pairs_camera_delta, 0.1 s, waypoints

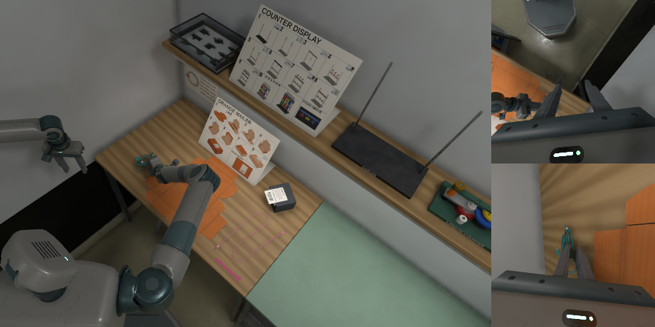R -497 6 1704, -50 -17 85, 29 89 36, 16. L -693 24 1325, -10 56 82, -99 -5 -9, 60. Base. Camera 2308, 11 -56 -82

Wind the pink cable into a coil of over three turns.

R: position x=+18 y=+3 z=-31 rotation rx=-1.1 ry=+0.5 rz=-0.5 | L: position x=-1 y=+0 z=+0 rotation rx=+0.2 ry=+0.4 rz=-0.4
